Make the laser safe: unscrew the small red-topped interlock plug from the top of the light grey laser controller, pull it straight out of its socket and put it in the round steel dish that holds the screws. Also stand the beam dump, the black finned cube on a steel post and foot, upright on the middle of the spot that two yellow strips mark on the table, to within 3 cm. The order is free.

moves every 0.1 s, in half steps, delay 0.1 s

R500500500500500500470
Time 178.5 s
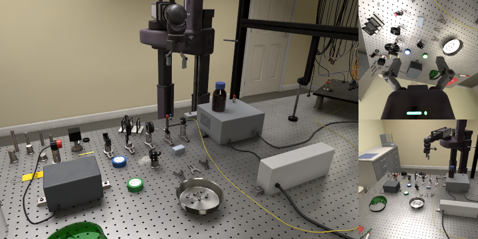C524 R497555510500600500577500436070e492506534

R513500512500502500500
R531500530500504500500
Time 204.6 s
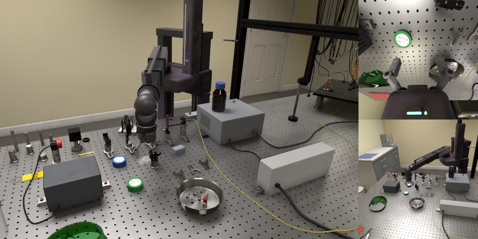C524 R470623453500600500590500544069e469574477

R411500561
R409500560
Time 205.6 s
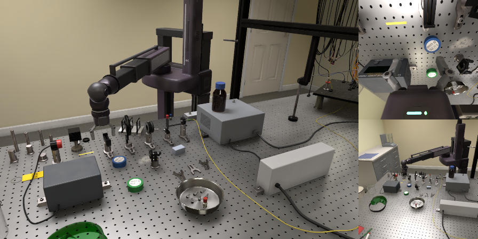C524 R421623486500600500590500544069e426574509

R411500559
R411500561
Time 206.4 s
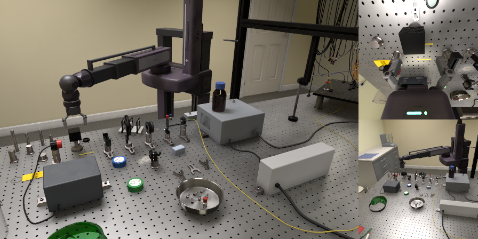C524 R385623510500600500590500544069e395574532

R485500509
hold
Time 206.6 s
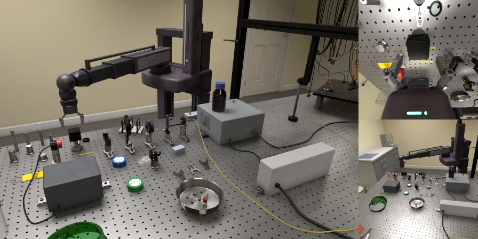C524 R381623512500600500590500544069e392574534

hold
hold
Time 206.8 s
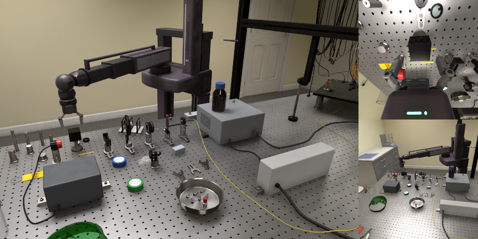C524 R381623512500600500590500544069e392574534

R500504500
R500518500e501518498
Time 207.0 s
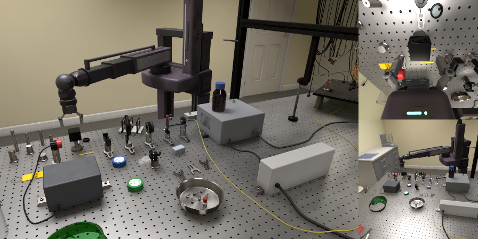C524 R381623512500600500590500544069e392574534

R500534500e500534500
R500542500e500542500
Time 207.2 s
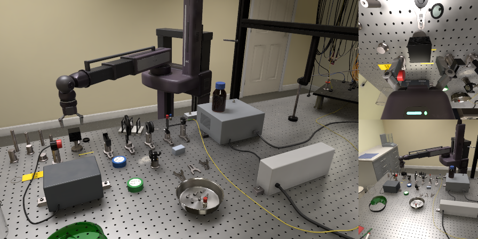C524 R381625512500600500590500544069e392576534

R500540500e500540500
R500528500e501528498
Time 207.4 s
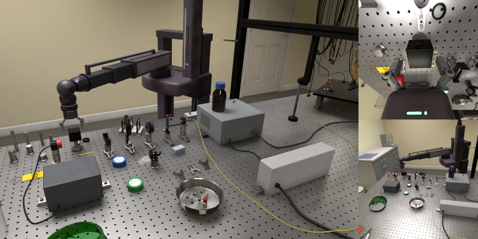C524 R381630512500600500590500544069e392580534

hold
hold
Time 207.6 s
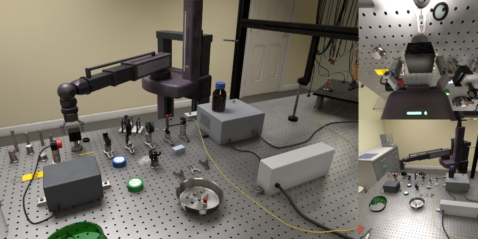C524 R381633512500600500590500544069e392584534

hold
hold
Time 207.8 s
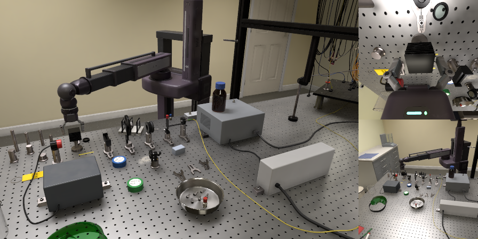C524 R381633512500600500590500544069e392584534

R504500500
R508500501500500500460
R506500502500500500460
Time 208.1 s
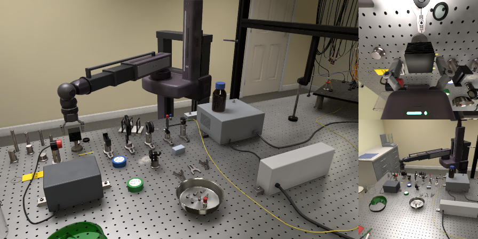C524 R381633512500600500590500544069e392584534

R502500501500500500460
R500500500500500500460
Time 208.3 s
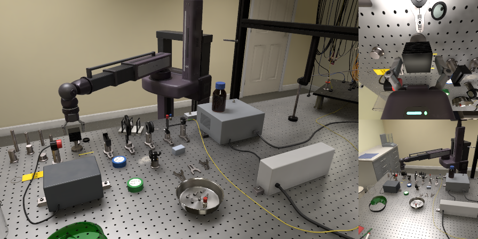C524 R382633513500600500590500544062e393584534

R500500500500500500460
R500500500500500500490
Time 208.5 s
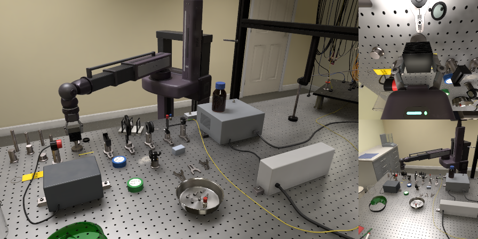C524 R382633513500600500590500544050e393584534

R500500500500500500490
R500500500500500500490
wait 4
R500496500
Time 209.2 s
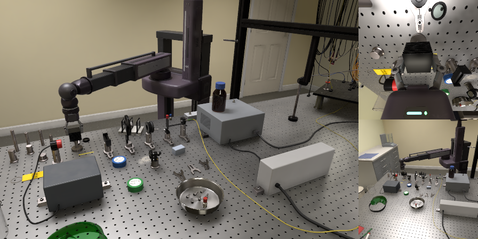C524 R382633513500600500590500544050e393584534

R500486500e500486500
R500476500e500476500
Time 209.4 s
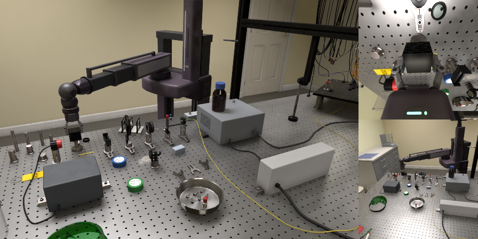C524 R382632513500600500590500544050e393584535

R500474500e500476500
R500484500
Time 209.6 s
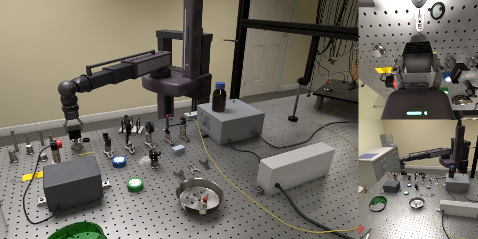C524 R382629513500600500590500544050e393581535

hold
hold
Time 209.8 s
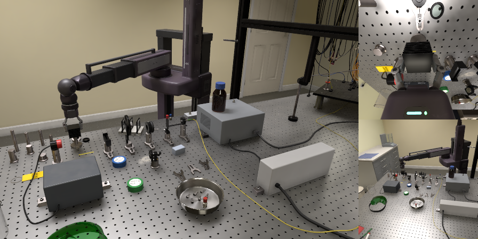C524 R382628513500600500590500544050e393579534

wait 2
R517498485
R532498468
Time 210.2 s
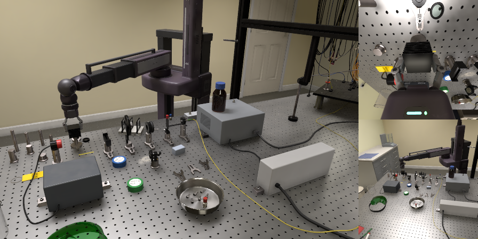C524 R382628513500600500590500544050e393579534

R548500450
R555500445
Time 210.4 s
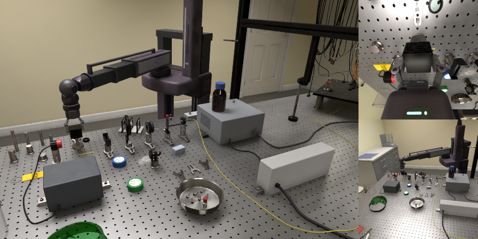C524 R385628509500600500590500544050e396579531

R552500446
R544498455
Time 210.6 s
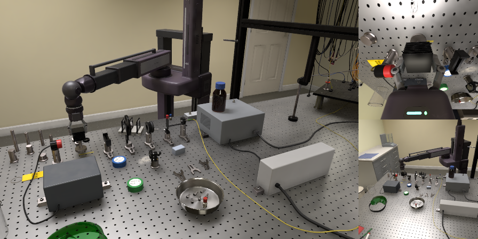C524 R391628503500600500590500544050e401579526

R532498470
R521500480
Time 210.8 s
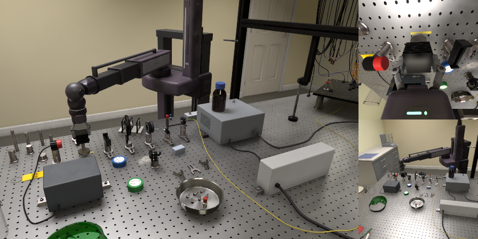C524 R396628498500600500590500544050e405579521

hold
hold
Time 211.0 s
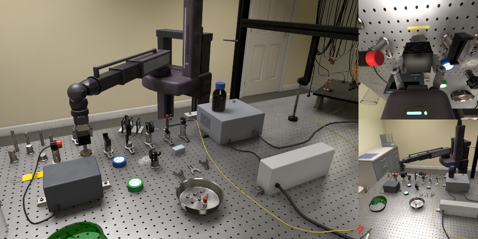C524 R399628496500600500590500544050e407579519

R500498500
hold
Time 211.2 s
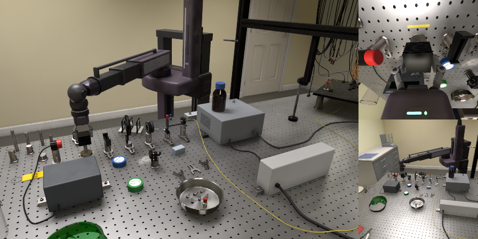C524 R399628496500600500590500544050e407579519

R500500500
R499510502e500512500
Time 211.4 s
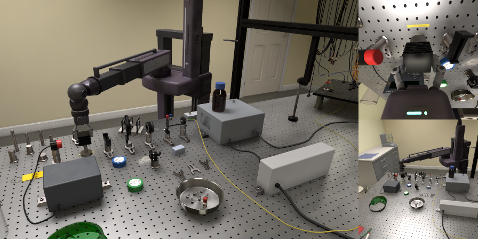C524 R399628495500600500590500544050e407579518

R499520502e500524500
R500526500e500528500
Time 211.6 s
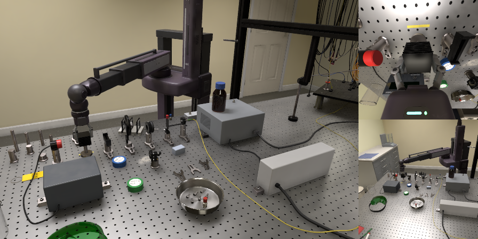C524 R399629496500600500590500544050e407580518

R500520500e500522500
Re500510500
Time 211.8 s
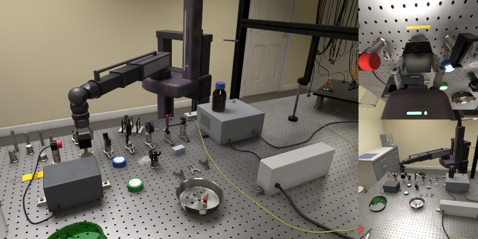C524 R399632495500600500590500544050e407583519

hold
hold
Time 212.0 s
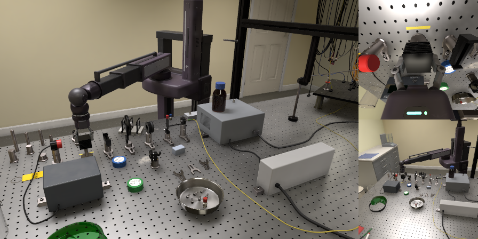C524 R399633496500600500590500544050e407584518

R501502498500500500520
hold
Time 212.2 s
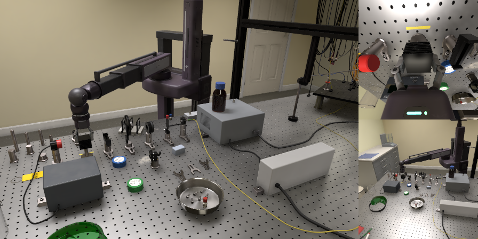C524 R399633496500600500590500544050e407584519

hold
hold
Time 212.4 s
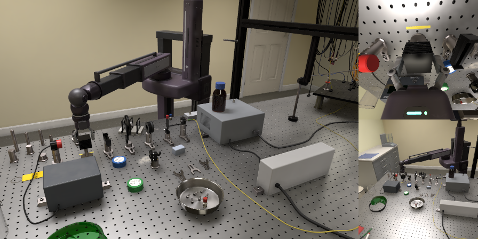C524 R399633495500600500590500544064e407584518

hold
hold
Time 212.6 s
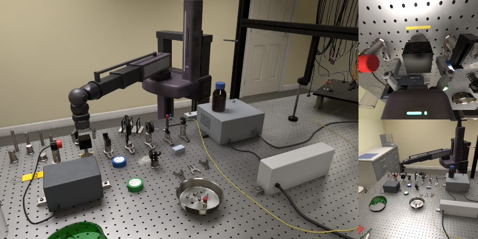C524 R399633495500600500590500544070e407584518

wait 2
R500496500
R500484500e500484500
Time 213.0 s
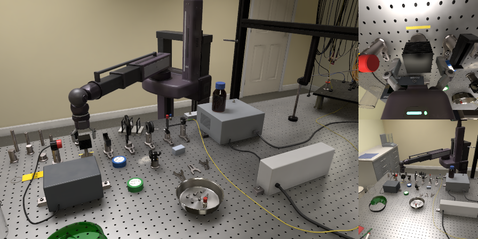C524 R399633495500600500590500544070e407584518

R499466502e498468499
R499452502e500458500
